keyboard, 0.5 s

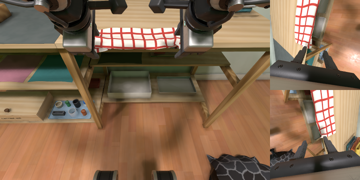R 123 197 334, 0 80 60, 0 -60 80, 56. L -113 199 334, 0 80 60, 0 60 -80, 56. Base. Head 0 50. Camera 1052, 0 77 64, 100 0 0

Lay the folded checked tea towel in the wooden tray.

R> d1 f18 w25 i20 L> d1 f18 w25 i20
